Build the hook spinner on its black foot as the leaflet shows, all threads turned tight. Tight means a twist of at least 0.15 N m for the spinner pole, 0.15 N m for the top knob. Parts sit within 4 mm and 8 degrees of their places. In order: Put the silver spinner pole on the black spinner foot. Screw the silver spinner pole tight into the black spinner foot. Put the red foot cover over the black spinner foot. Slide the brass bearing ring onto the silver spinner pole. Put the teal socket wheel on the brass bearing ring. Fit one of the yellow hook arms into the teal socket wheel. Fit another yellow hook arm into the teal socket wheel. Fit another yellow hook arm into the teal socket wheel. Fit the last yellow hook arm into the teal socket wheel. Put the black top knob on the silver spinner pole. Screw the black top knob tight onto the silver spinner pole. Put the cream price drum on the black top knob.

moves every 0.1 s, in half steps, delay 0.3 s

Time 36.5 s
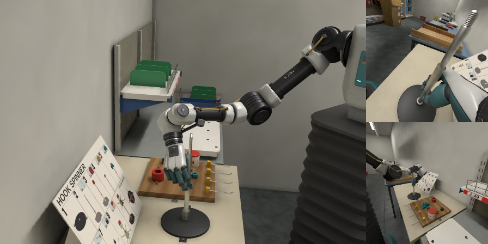C521 R517657521535594494481500402008t515534624i524554625m507559626r490540565l479539559e576604571

R506496505500586500500l500500498
R508496504500586500500t503520493m498483492r500500497l500500498
R508496504500586500500
R508496504500588500500r500501497l500501498
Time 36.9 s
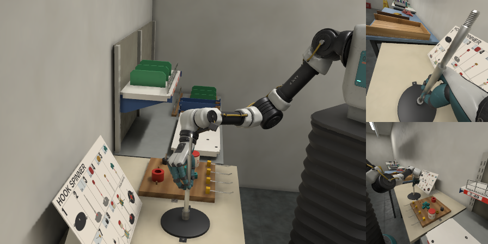C521 R518657521525594475428501431006t514536624i524554625m507560627r490540561l479540555e591613587

R509496506500590500500
R511496505503592501500
R509498503503596501500r500501498l500501498
R511498502502598499500t502520492i497488495m500482491
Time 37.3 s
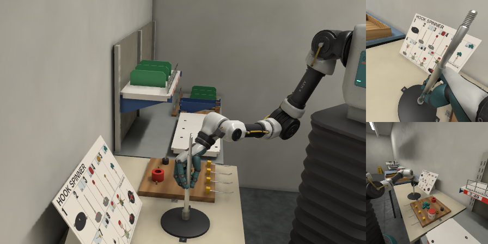C521 R518657521505593464401500487006t515536624i524554625m505560627r490540558l478540553e608622583

R513496501502604499500
R512498499502608499500r500502499
R511496498502610499500
R511496495502612499500
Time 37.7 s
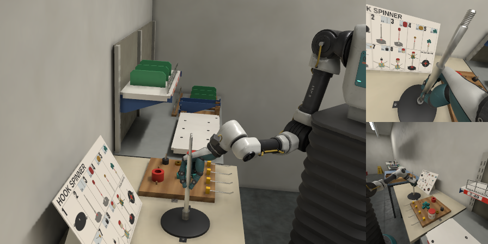C521 R518657521481593469416501555006t516536624i525555625m506559626r490541556l478541551e618625563

R511496495502610499500
R508496494502604499500
R508496494501592497500t500522491i497490496m498484492
R508496494501578497500
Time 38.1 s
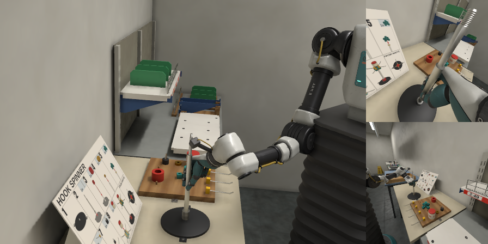C521 R518657521464593492482501598006t517535624i525554625m507558626r490543556l478542551e611619542

R508494494501564497500
R509494496501538497500
hold
hold
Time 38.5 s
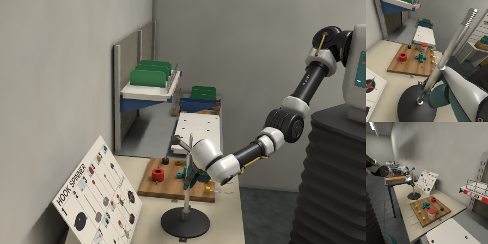C521 R517657521467593515544501590006t517534624i525553625m506557626r490543556l478542551e593604529

R506494501500500500500t499524491i497492497m500486493
hold
hold
hold
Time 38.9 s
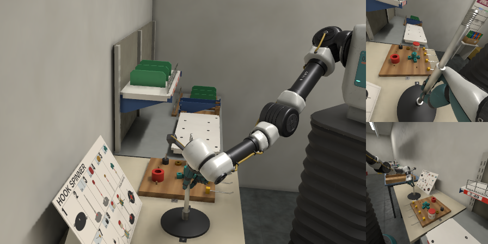C521 R518657521470593519553500585006t517534625i524553625m505556626r490543556l478542551e587597527

hold
R503496501500500500500
hold
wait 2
Rt498524491
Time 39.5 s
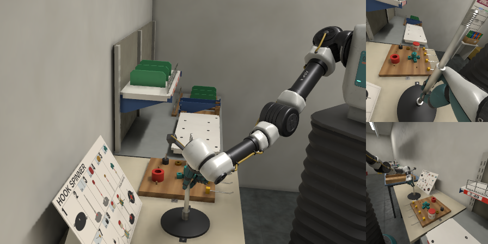C521 R517657521469593519554500584006t517534625i524553625m506557626r490543556l478542551e587597527

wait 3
R506496498500496500500t498517494i499495498m499490495
R511496498500486500500t499505499i500498500m500497499
R511496498500462500500t500499500i500501500m500501500
R510496500500438500500t499497500i500503500m500504500
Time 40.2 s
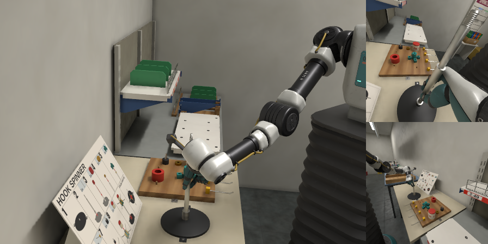C521 R517657521470593519554500584006t516534625i524553625m506557626r490543556l478542551e586597527

R509496503500418500500t499495499i500506499m500506499
R506496505500406500500t498495499i499509499m500507499r500499502l500499501
R503496505501398502500t499498500i500509499m500504500r500498506l501498505
R500496507501396502500t499501500i499506500r500498505l501499504
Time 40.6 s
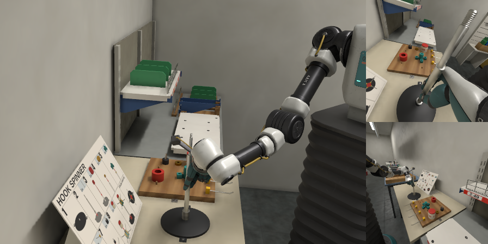C521 R518657521466594510530500595011t517531625i524556626m506558626r490543556l478542551e595606531

R498496508501394502500i500501500r500498504l501499503
R496496505499394503500i500498501r500498503l501498503
R498496504498394501500r500499503
R497496502498396501500i500499500l500500502
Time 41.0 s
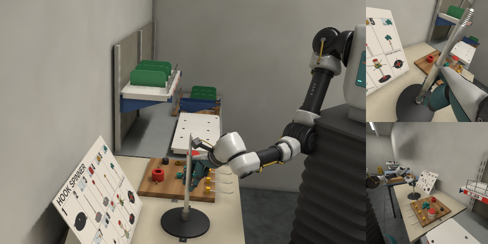C521 R519657521469594485459501591022t515528625i524566625m506564625r490541560l478540555e613620545

R496494501498400501500r500500502l500500501
R494496499498406501500r500500502l500500501
R496496498498410501500l500500501
R496496498500414500500r500501501
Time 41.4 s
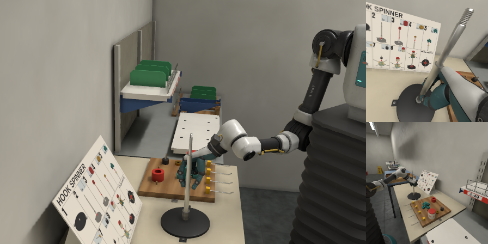C521 R518657521488594467407501537020t515529624i524564626m506564625r490539564l479538557e617625566

R495494496500416500500l500501501
R495494496499420498500
R497496495499420498500
R497496495499420498500
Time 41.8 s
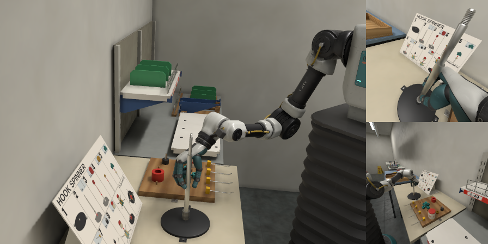C521 R518657521510594467404500470020t515529624i524564625m506564625r490540566l479538559e606621585

R497496495499420498500
R497496495500418500500
R500494493500420500500
R500494493500426500500
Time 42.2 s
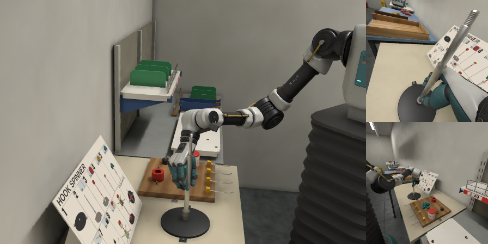C521 R518657521528594478437501422020t515529624i524564625m506564625r490540566l479539559e590613586

R501494494500434500500
R505494497500448500500
R506496498500460500500
R504496499501468502500
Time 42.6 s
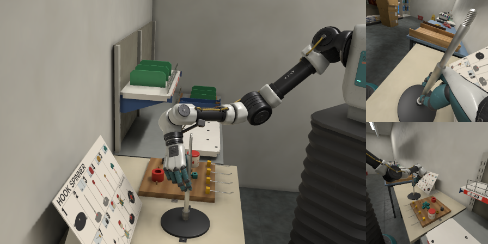C521 R517657521536593497490500400020t515529624i524564625m506564625r490540566l479539559e575603570

R504494499501480502500
R506496501500492500500
hold
hold
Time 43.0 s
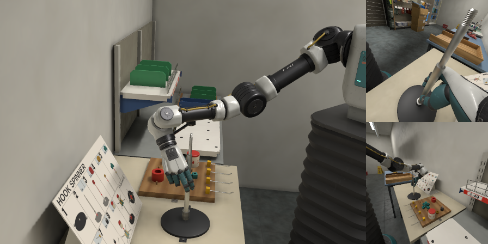C521 R517657521535593508523500403020t515529624i524564625m506564625r490540566l479539559e566590555

R504494499501502502500t500505500i500496500m500495500
R504494499501504502500
R504496502501510502500t500505500i500495500m500495500
R504496502501520502500t500499500i500495500m500494500
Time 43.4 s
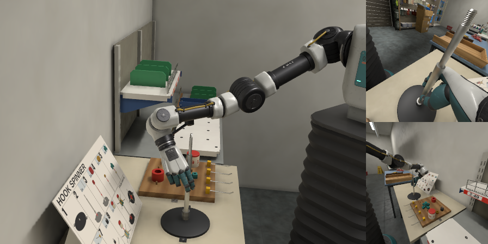C521 R517657521535593509526500404020t515529624i524564625m506564625r490540566l479539559e564586553

R504496502500534500500i500495500m500499500
R505496504500546500500i500495500
R505498507500556500500i500495500
R505498507498568501500t501508498i499497499m500494498
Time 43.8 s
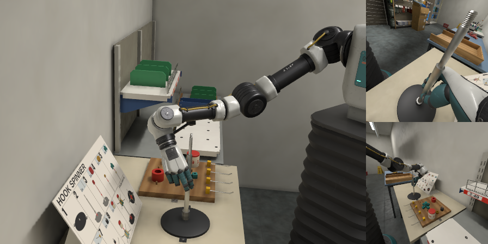C521 R517657521534594507518501402011t515532625i524559625m506559626r490540566l479539559e568593558

R505498507500580500500t501517495i498494497m500489496r500500497l500501498
R505498507500586500500t502523492i497491495m499486494l501500497
R505496507498586501500m499485493l501501497
R506496505498586501500i498490496m499484492r500500497l501501498
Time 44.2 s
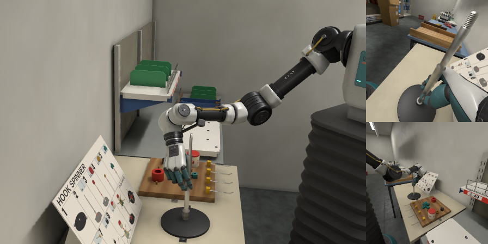C521 R517657521534594493478501402010t515532624i524555626m506560626r490540566l479539559e579606574

R506496505500586500500l500500498
R506496505500586500500m499483492r500500497l500500498
R508496504500588500500r500500497l500500498
R508496504503590501500
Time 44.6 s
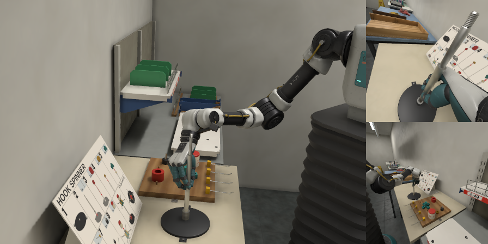C521 R518657521524594474425500434006t515536624i524554625m506560627r491540562l479540556e595615588

R509496503503592501500r499501497l500501498
R509496503503594501500
R509496503502598499500
R511496502502602499500t502518493i497490496r500501499l500501498
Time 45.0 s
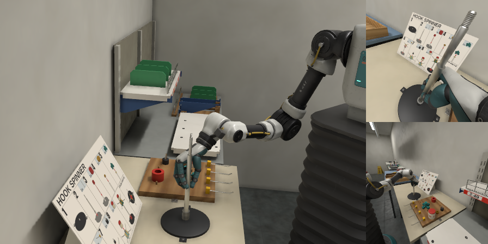C521 R518657521504593464400501492006t515536624i524554625m507561627r491540559l479540554e610623580

R512498499502608499500
R511498498503612501500
R511496498503614498500r500502499
R511496495503610498500
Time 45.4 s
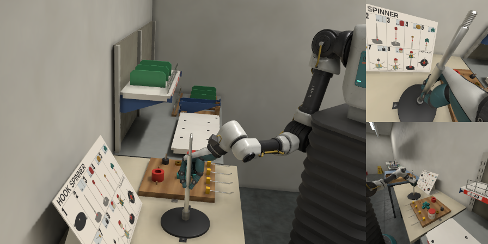C521 R518657521480593470419501559006t516536624i525555625m507560627r490541557l478541552e618625559

R510496493502602499500
R508496494502592499500
R508496494501582497500
R508496494501572497500t500521492i497492497
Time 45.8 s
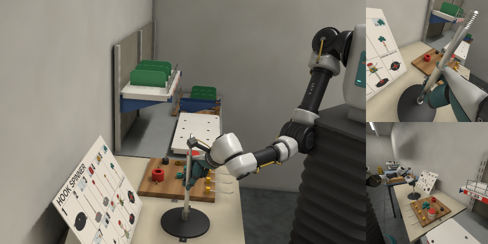C521 R517657521465593495488501599006t517535624i524554625m507558626r490543556l478542551e607616539

R508494497501546497500
hold
hold
hold
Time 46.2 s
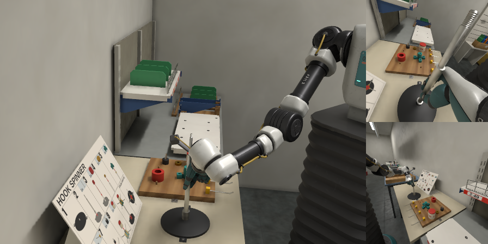C521 R517657521468593516547501588006t517534624i524554625m507558626r490543556l478542550e589600528

R504494499500500500500
hold
Rt499522491m499487493
hold
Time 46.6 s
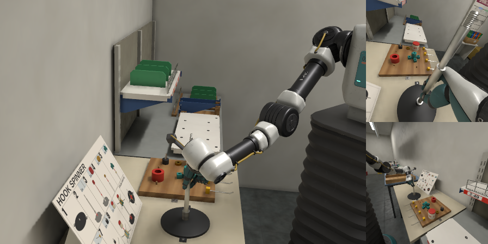C521 R517657521470593519554501584007t517534624i523554625m507557626r490543556l478542550e587597527

R503496501500500500500
hold
hold
hold
R508496497500496500500t498516494i499495498m498490495
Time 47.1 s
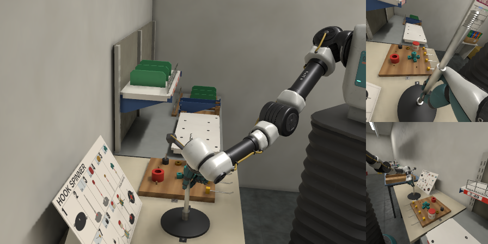C521 R517657521469593519554501584006t517534624i523554625m507558626r490543556l478542550e586597527

R511496498502486499500t499506498i500498499m499496498
R511496498499462498500t500499500i500501500m500501500
R512496499499436498500t500497500i500503500m501504500
R511496502500418500500t499495500i500504500m501505500
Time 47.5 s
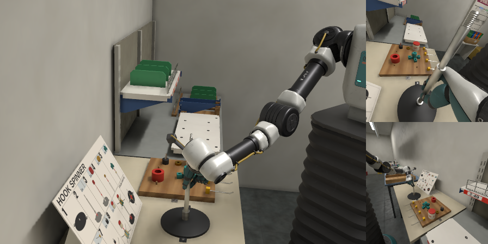C521 R517657521469593518552501585007t517534624i523554625m506558626r490543556l478542550e587597527

R506496505501406502500t498495500i500508500m500506500r500498504l500498504
R502496506501398502500t498498500i499507499m500503500r500499503l500499503
R500496507501394502500t498501500r500498507l501498506
R499496506501396502500i500501500r500499504l500499503
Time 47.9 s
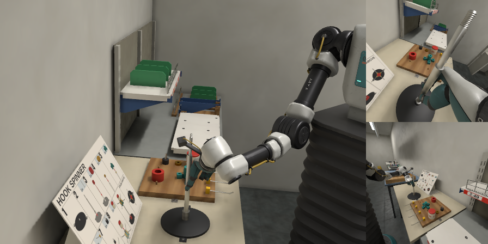C521 R518657521465594501507501600016t517530624i524559626m507562626r490543556l478542551e600610534

R498496504499396503500r500500504l500500502
R496496505498394501500r500500502l500500502
R495496503500396500500m499500500r500500502
R496496501498400501500r500500502
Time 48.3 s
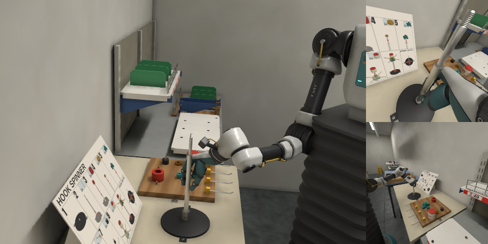C521 R518657521474594477435501576020t515529624i523565625m507564626r490541562l478540556e616622549

R496496498498406501500r500500502l501500502
R496496498498408501500r500499501
R496496498500412500500r500499501
R496496498500416500500
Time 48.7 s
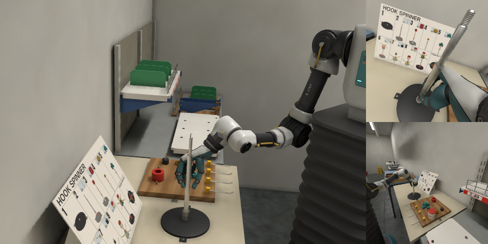C521 R518657521497594465401501511019t515530624i523564625m506564626r490541565l478540558e615625571

R495496496499420498500
R495494496499420498500
R497494495499422498500
R498496494499420498500
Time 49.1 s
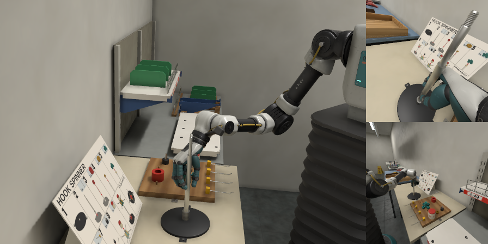C521 R518657521518594471414500449019t515530624i523564625m506564626r490540566l479540559e602619587

R498496494500416500500
R498494494500420500500
R500494493500428500500
R503496493500436500500
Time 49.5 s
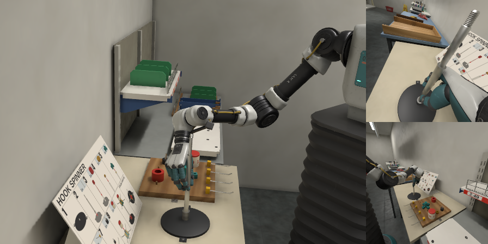C521 R517657521532594486457501410019t515530624i523564625m506564626r490540566l479540559e586611583

R505496497500446500500
R503494498500456500500
R504494499500468500500
R506494501501484502500
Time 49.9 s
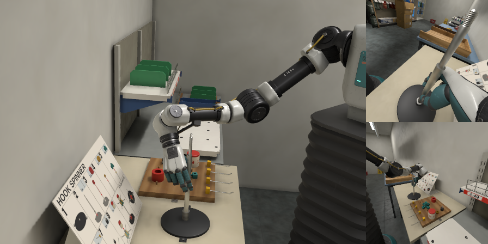C521 R517657520535593503507500400019t515530624i523564625m506564626r490540566l479540559e572600565

hold
hold
hold
R504496499500500500500
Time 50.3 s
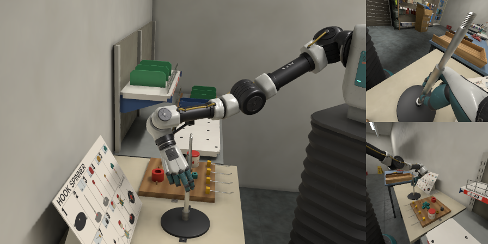C521 R517657520534594510526500403019t515530624i523564625m506564626r490540566l479540559e565588554

Rt500504500i500495500m500495500
R503496498500502500500t500505500m500494500
R504498499499504498500i500495500m500494500
R503498501499510498500t500499500i500495500m500494500
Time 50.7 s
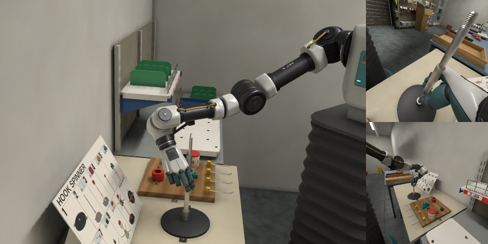C521 R517657521534594510526500403019t515530624i523564625m506564626r490540566l479540559e565589554

R504498502500518500500i500495500m500499500
R505498504501530502500i500494500
R505496504500544500500t500504499i500498499m500497498
R506496505500548500500t501513497i499495498m500492497r500500498l500500499
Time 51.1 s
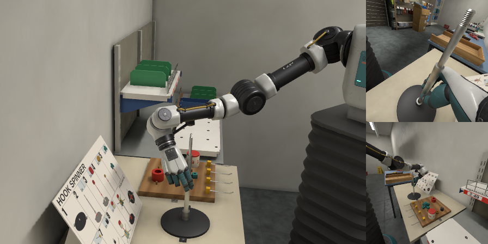C521 R517657520535593507520500402011t515531625i524558626m506558626r490540566l479540559e565589554

R505496504500542500500t502521493i498492496m500488495r500500497l500500497
R504496502500532500500t503523492i497490496m499486494
R504496502500528500500m499485493r500500497
R504496502500528500500t504521492r500500497l501501498
